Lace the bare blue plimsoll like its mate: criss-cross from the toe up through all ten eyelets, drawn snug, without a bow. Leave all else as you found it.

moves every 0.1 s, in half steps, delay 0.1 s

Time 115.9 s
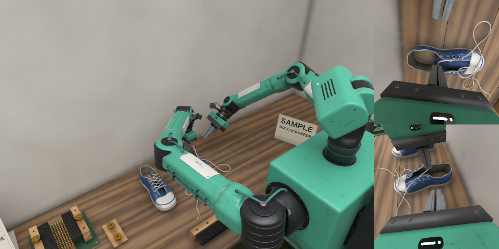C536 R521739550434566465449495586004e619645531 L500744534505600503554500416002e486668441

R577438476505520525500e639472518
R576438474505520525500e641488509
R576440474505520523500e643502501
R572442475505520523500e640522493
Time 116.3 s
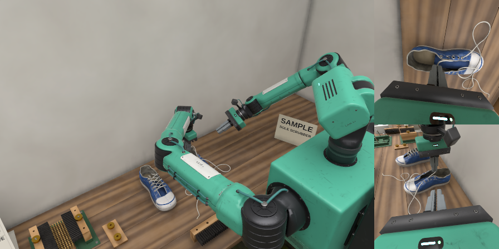C536 R538726545418554480466483592004e650638535 L500744534505600503554500416002e486668441

R559454480504516520500
R542468485502510512500
R521482492501504506500
hold
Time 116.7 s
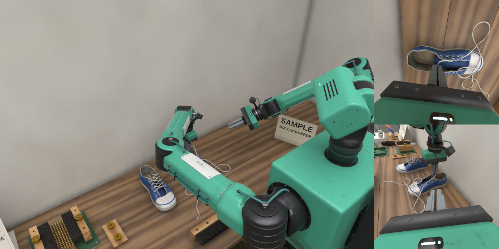C536 R550717541411544491478477595004e675642532 L500744533505600503554500416002e486668441

R497498496500500500500
hold
hold
hold
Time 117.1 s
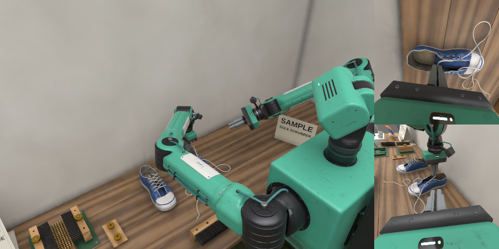C536 R550717541411544491479477595004e677643532 L500744534505600503554500416002e487668441

R496496503502502502500
R488494513506506501500
R479492527510510500500e479506506
R468490541514514499500e471508508
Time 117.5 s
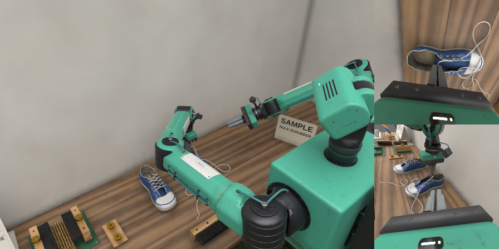C536 R548716543410544495482474595004e677644532 L500744534505600503554500416002e487668441

R462490553518518498500e471522510
R460492562519522494500
R464498563516524488500e466540511
R468504560513522483500e465546509
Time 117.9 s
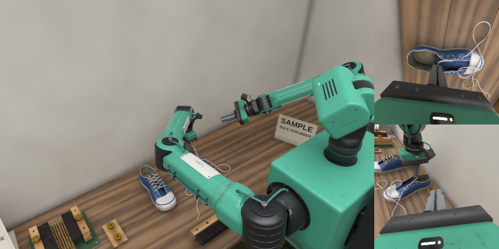C536 R540715556412546513494462592004e672648534 L500744534505600503554500416002e487668441

R474512550509518476500e467552509
R482522532502512471500e463552510
R490528512493502469500e466554505
R496534489485492468500e466560503 L501500496
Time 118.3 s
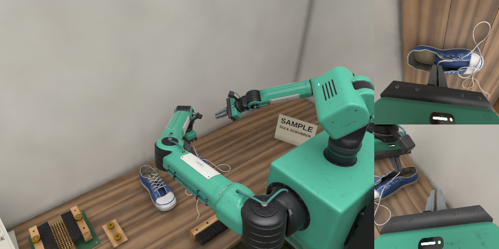C536 R535719566425562524496460591004e665658536 L500744534505600503554500416002e486668441

R495528468478482472500e467562499
R498522451473474477500e469562496
R502514442470468484500e473554496
R503504438472464492500e474550495
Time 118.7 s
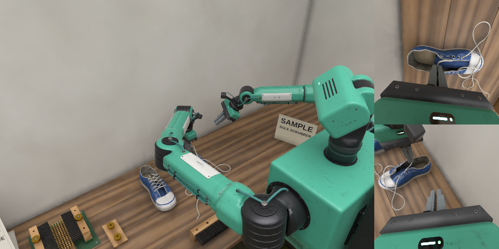C536 R534725559437577500475479594004e660670536 L500744534505600503554500416002e487668441

R504490440473464499500e478544494
R505486446477466505500e480540494
R506484458481472506500e486534493
R504486469485480507500e487526495
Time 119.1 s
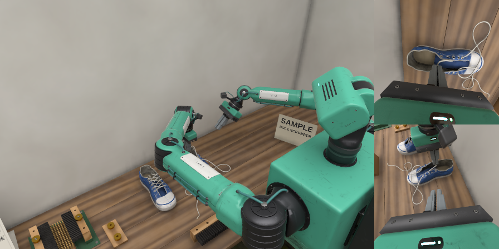C536 R535724547441574469451497587004e657680534 L500744534505600503554500416002e486668441

R502490481491490504500e489516496
R500494492
R501498496500500500500
hold
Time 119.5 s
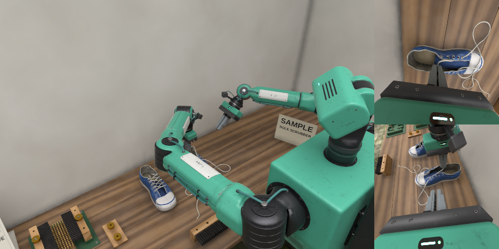C536 R536722544441571461445500583004e656683533 L500744534505600503554500416002e486668441

R500498498
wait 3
R497498496
hold
hold
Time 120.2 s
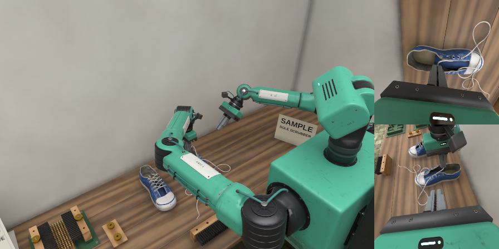C536 R535722544441571461445500584004e656683533 L500744534505600503554500416002e487668441

hold
R479508496505500493500 L509488476502494498500
R454520495509500486500 L521478453505486495500
R427532493514498481500 L527466431509478492500
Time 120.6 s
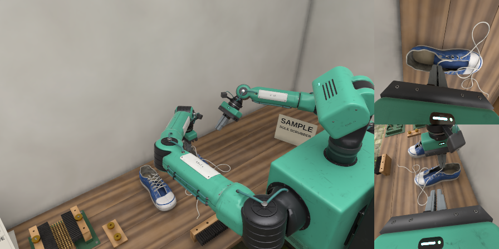C536 R534723545442572462445500584004e653683534 L501744532505600503556500417002e484667439

R411542494517500476500 L534460417508472490500
R403546494519500474500 L540456416508472488500
R409546494519500472500 L537458425506478491500
R417550493519502474500 L531460442505484493500
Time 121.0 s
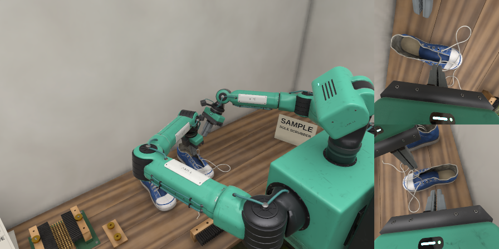C536 R515732544456585470444501583004e629680532 L508736516510599511570501429002e469662424

R430558490517502476500 L526464460503488495500
R450568486516500480500 L524466470503490495500
R466574483513500483500 L523468473504492497500
R481570486510502488500 L523468473504494497500
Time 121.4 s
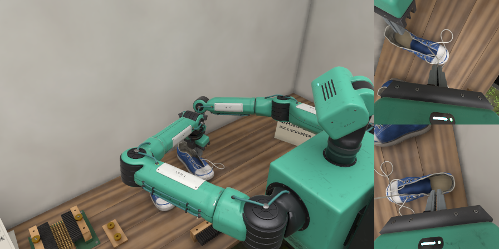C536 R500745542473594481444501583004e603679522 L514728506513598516577500436002e464658416

R487562488509500492500 L523466471504494497500
R494550493 L524460468504492497500e490476480
R501536496 L525450464502490498500
R504516499 L526432458502490498500
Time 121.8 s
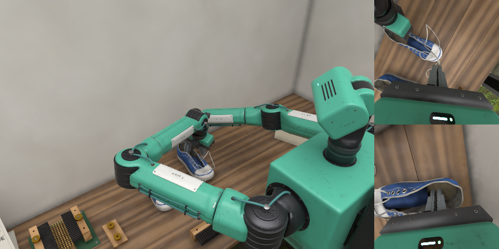C536 R496760540480597486444500583004e592684514 L518721500514597520581500441002e461653411

R504508499 L529416451504488497500
L528410449504488497500
L526408450502488498500
R504506497 L528406449502488498500
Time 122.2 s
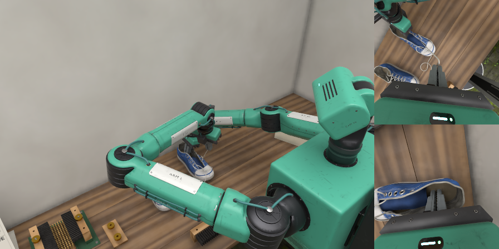C536 R496761540479597486444500583004e591685513 L524704489514596524586500448002e458645404

L528406449504488499500e500448469
L528408449504488499500e502446469
L528406449504488497500e504448469
L526406450502488498500
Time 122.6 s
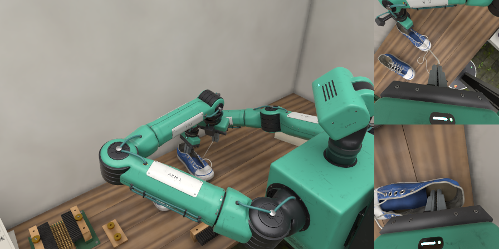C536 R496761540479597487444500583004e592685513 L529683478512595528590501457002e458633396

L528406447502488498500
L528408447504488497500
L527412452504490497500
L522428461502492498500
